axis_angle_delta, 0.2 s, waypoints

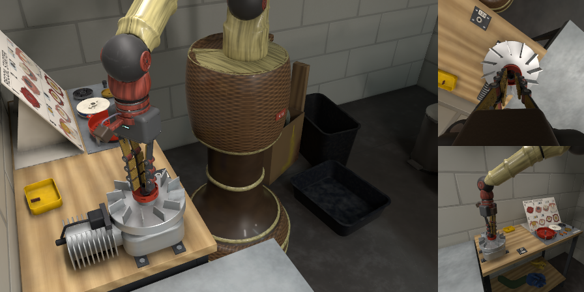R 286 -706 157, 0 0 -100, 99 16 0, 18. Base. Camera 831 -1110 718, -52 62 -58, 77 64 0

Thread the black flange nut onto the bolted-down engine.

position: 0.0 0.0 -0.2; rotation: 0.08 0.07 -0.99 2.5; gripper: 0.9
base: 0.0 0.0 0.0
